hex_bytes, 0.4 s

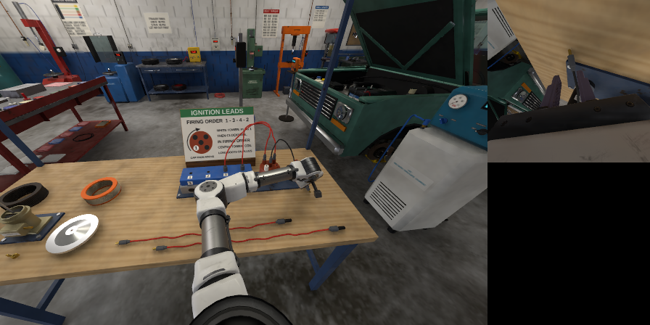R 313 562 560, 33 81 48, -83 50 -26, 30. Base. Camera 653, 0 62 79, 100 0 0

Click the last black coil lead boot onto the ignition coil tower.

80D81C8CE800800800BB4800800800
